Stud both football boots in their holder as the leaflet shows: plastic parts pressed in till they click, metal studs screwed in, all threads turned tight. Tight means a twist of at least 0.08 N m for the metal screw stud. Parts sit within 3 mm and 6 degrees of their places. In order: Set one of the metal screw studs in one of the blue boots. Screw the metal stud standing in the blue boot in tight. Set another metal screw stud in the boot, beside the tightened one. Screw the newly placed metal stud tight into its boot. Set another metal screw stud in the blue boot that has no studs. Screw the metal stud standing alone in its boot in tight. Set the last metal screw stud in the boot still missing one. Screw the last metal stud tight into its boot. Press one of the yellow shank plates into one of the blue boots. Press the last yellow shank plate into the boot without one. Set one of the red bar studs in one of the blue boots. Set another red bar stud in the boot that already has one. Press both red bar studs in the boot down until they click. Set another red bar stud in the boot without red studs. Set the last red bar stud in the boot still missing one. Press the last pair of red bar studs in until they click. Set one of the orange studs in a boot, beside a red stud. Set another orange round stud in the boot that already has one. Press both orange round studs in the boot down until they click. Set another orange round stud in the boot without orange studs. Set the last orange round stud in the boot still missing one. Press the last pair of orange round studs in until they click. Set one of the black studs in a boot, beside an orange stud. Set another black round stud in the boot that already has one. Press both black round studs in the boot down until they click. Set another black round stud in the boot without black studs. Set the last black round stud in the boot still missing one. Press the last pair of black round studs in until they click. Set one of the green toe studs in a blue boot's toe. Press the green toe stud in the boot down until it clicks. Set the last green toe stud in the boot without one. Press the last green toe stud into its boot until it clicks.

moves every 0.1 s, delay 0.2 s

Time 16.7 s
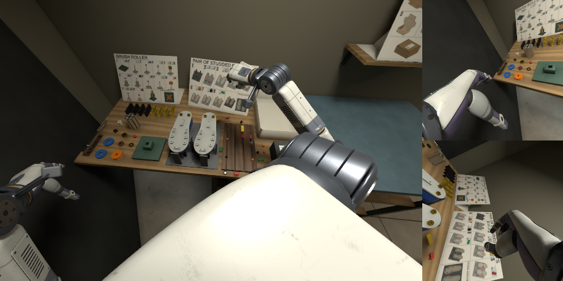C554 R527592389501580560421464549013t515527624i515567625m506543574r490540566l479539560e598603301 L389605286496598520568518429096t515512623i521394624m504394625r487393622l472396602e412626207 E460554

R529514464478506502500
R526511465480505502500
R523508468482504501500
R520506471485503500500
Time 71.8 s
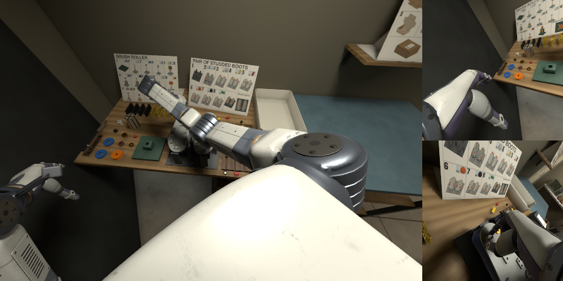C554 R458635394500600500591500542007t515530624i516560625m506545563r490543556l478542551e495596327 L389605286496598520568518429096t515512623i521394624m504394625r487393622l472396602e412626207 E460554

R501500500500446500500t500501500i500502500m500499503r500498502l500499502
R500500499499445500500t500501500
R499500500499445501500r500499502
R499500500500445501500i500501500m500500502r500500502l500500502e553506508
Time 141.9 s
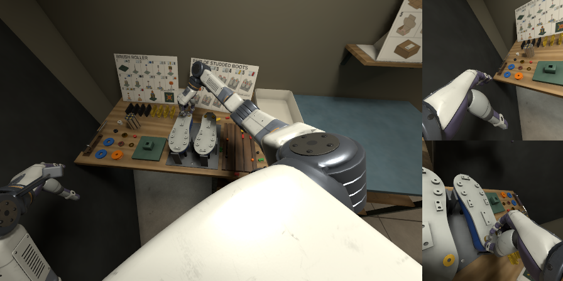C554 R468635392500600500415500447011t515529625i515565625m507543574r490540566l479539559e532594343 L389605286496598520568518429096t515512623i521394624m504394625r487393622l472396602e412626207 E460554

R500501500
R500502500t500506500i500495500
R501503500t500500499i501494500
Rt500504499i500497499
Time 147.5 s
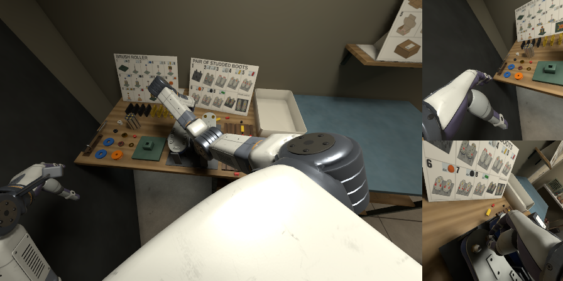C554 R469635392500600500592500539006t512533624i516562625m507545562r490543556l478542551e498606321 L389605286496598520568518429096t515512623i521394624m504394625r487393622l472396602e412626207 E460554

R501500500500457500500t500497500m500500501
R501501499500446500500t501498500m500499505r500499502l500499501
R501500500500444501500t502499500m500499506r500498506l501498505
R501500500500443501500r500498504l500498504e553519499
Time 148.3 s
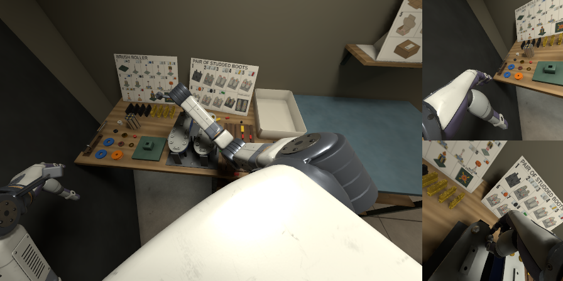C554 R469635392501600500503500600011t514529624i516565625m506543569r490541562l479540557e524619318 L389605286496598520568518429096t515512623i521394624m504394625r487393622l472396602e412626207 E460554

R500500500499444501500m500500502r500500501l500500501
R501500501499444501500m500500502
R501499501499449502500m500500502
R500498501500467502500m500500502
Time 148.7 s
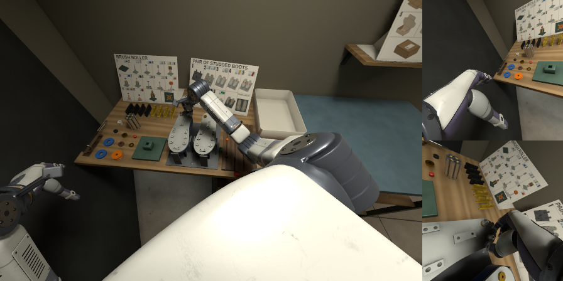C554 R468636392501600500433501574011t515529624i516565625m506543571r490540566l479539560e540617322 L389605286496598520568518429096t515512623i521394624m504394625r487393622l472396602e412626207 E460554

R500499501m500500502
hold
hold
hold
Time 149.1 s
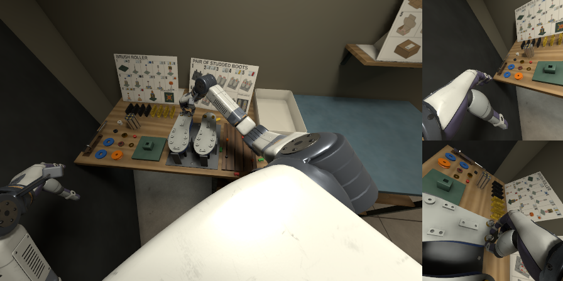C554 R469635392500600501410500543010t515529624i516565625m506543573r490540566l479539560e545612328 L389605286496598520568518429096t515512623i521394624m504394625r487393622l472396602e412626206 E460554

Rt500504500i500496500
R500501500
R500501500t500504500i500496500
R500501500t500504500i500495500
R500501500t500499500
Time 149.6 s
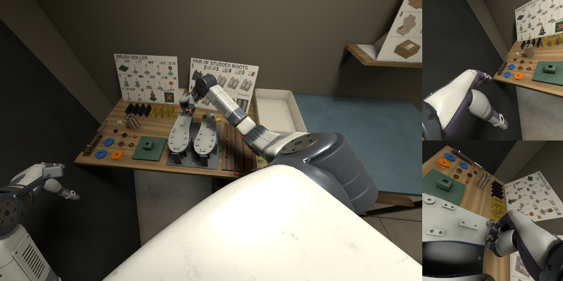C554 R469635392500600500410499544006t515531624i516562625m507543574r490540566l479539560e546612328 L389605286496598520568518429096t515512623i521394624m504394625r487393622l472396602e412626206 E460554

Rt500502499i500497499
R500501500499505500500t501510497i502491497m500500498r500500498l500500498
R500501500499510500500t502518494i503485494m500500497r500500497
R500500500500513500500t502520493i503483493m500500497l501500497
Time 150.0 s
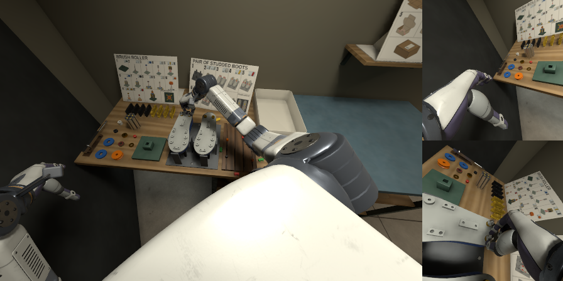C554 R469636392499600500410499544005t515531624i516560626m507543574r490540566l479539560e546612328 L389605286496598520568518429096t515512623i521394624m504394625r487393622l472396602e412626207 E460554

R499500500501514500500i503483493m500500497r500500497
R499500500500514500500m500500497r500500497l501501498
R500500500500514500500t504519494m500500497l501500498
R500500500500513500500t505518494i501483493m500500497r500500497l500500498
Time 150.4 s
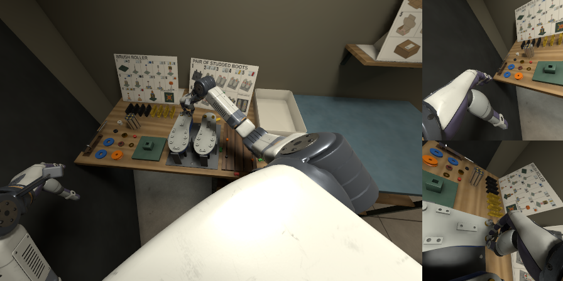C554 R469636392499600500418500557002t513534624i517558625m507543570r490540563l479539557e545614326 L389605286496598520568518429096t515512623i521394624m504394625r487393622l472396602e412626207 E460554

R499500500500513499500
R499500500500514499500t506518494m500500497r500501497l500500498
R500500500500514500500
R500500501500514500500t509519494i503484494m500500497l500501498
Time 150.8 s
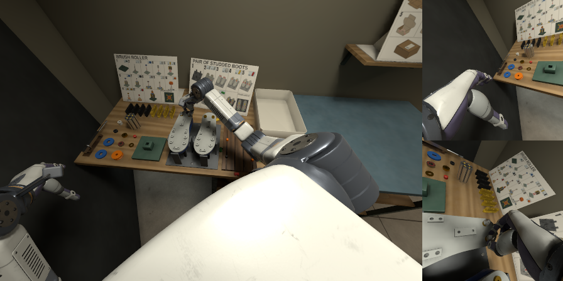C554 R468636392499600500430500571002t512534624i516558625m507543567r490540559l479540554e543616324 L389605286496598520568518429096t515512623i521394624m504394625r487393622l472396602e412626207 E460554

R500500501500513500500
R500500500500511499500t510519494m500501499r499501499
R500500500500507500500
R500500500500505500500t511519493m500502499r500501499l500501499
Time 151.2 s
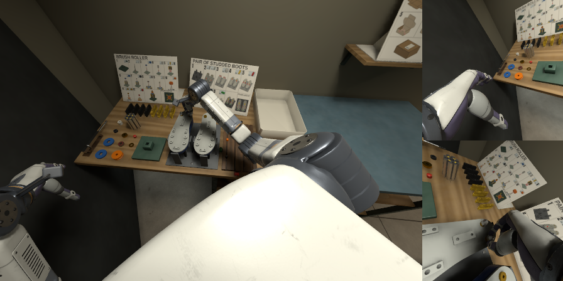C554 R468636392499600500444500583002t511533624i518558625m507543564r490541557l479540552e541618322 L389605286496598520568518429096t515512623i521394624m504394625r487393622l472396602e412626207 E460554

R500501500500505500500
R500500500500500500500
Rt512519493r499501499
hold
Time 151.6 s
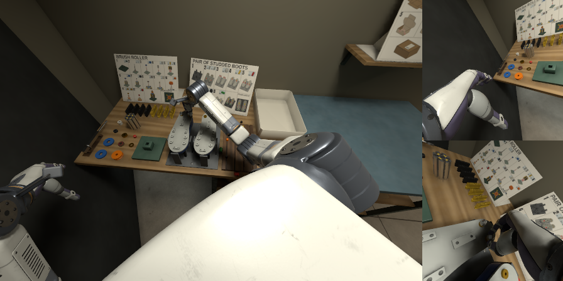C554 R469636392499600500451500587003t511534624i518558625m507545563r490542556l478541551e539618321 L389605286496598520568518429096t515512623i521394624m504394625r487393622l472396602e412626207 E460554

hold
Rt513519493r500501500
Rt511516495i500486494
Rt505507498i500494498
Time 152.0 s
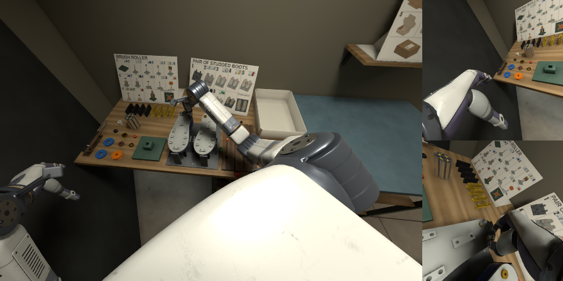C554 R468636392499600500449500586003t511534623i518558625m507546562r489543556l478542551e540618322 L389605286496598520568518429096t515512623i521394624m504394625r487393622l472396602e412626207 E460554

Rt500499500i501501500r500499500
Rt500498500i501503500
Rt500496500i500505500
Rt501496500
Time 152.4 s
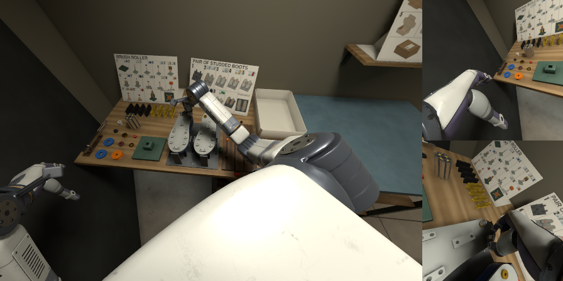C554 R469636392499600500449500586005t511532624i518559625m507546562r490543556l478542551e540618322 L389605286496598520568518429096t515512623i521394624m504394625r487393622l472396602e412626207 E460554

hold
Rt502499500i499502500m500499505r500500503l500499504
Rt502499500i498502500m500499506r500499504l500499503
Rt502499501m500500506r500498507l501498506
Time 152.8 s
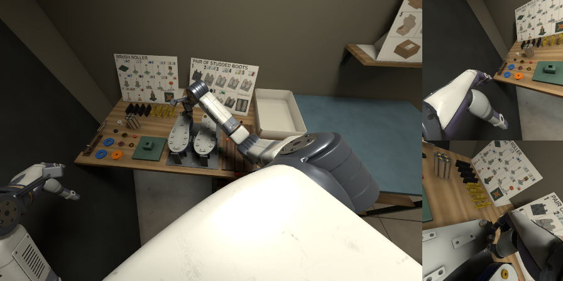C554 R469636392499600500449500586011t512528624i518564625m507546563r490542556l478542551e540618322 L389605286496598520568518429096t515512623i521394624m504394625r487393622l472396602e412626207 E460554

Rt502499501m500500506l501499503
R500495500i499500500m499500503r500499504l500500503
R500488500m499500502r500500502l500500502
R506481496501502499500m500500502r500500502
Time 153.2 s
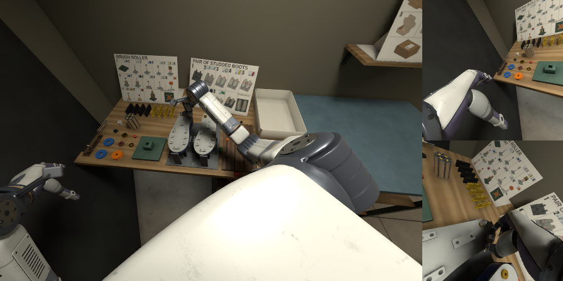C554 R469636392499600500449500586013t514527624i516566625m507545571r490540563l478539557e540618322 L389605286496598520568518429096t515512623i521394624m504394625r487393622l472396602e412626207 E460554

R513479490501505498500m500500502r500500502
R527482480502510496500l501500501
R539489470502515495500m500499501
R550497462502518493500
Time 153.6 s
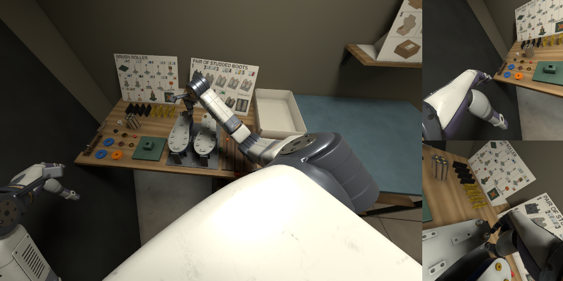C554 R472629390501600501453500588013t515527625i515566625m506544573r490540566l478539559e541617322 L389605286496598520568518429096t515512623i521394624m504394625r487393622l472396602e412626206 E460554

R555503459502519492500m500499501
R557507458502519492500m500500501
R556511458501519492500
R557513458500518492500
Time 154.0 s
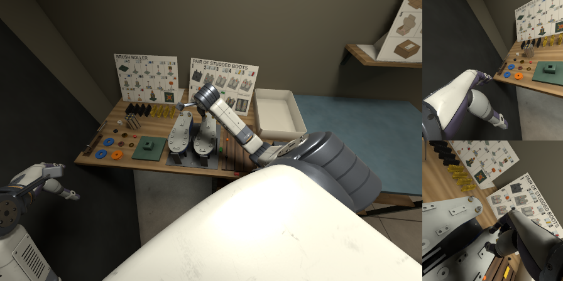C554 R491628375510599503476499597012t515527625i515566625m506543574r490540566l479539559e551622314 L389605286496598520568518429096t515512623i521394624m504394625r487393622l472396602e412626207 E460554

R557515458500518492500
R557517459500518492500
R557519459499519491500e537498459
R556520459498519491500e536495458
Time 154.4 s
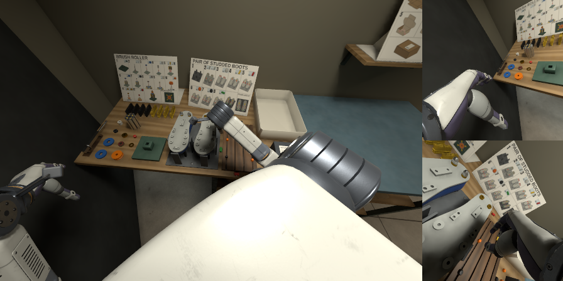C554 R513632359520598501500499600012t515527625i515566625m506543574r490540566l479539559e566625300 L389605286496598520568518429096t515512623i521394624m504394625r487393622l472396602e412626206 E460554

R555521460498518492500e535493455
R555524460498518492500e532491451
R555526460497519492500e529488449
R554529462497520492500e523486449
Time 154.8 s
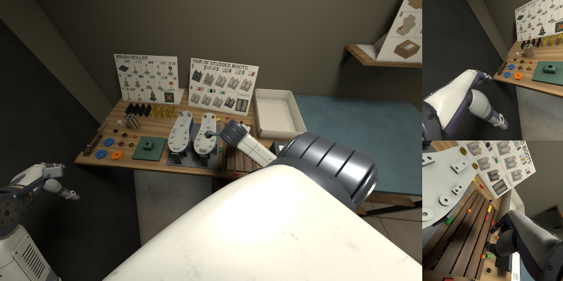C554 R535640343529596493524500597012t515527625i515566625m506543574r490540566l479539559e580624283 L389605286496598520568518429096t515512623i521394624m504394625r487393622l472396602e412626206 E460554

R552531464496520492500e517486452
R541532472497516493500e509490462
R527530481497512495500e503495475
R514521490498507497500
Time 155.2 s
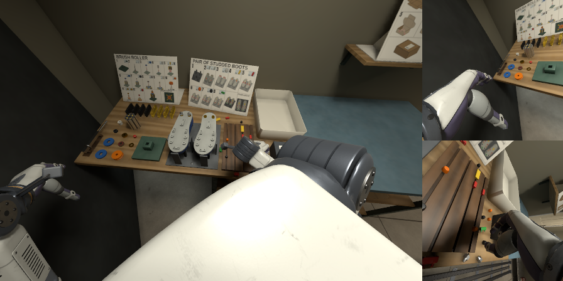C554 R558653326535591480550500586012t515527625i515566625m506543574r490540566l479539559e590618260 L389605286496598520568518429096t515512623i521394624m504394625r487393622l472396602e412626207 E460554

hold
R501502500500501499500
hold
hold
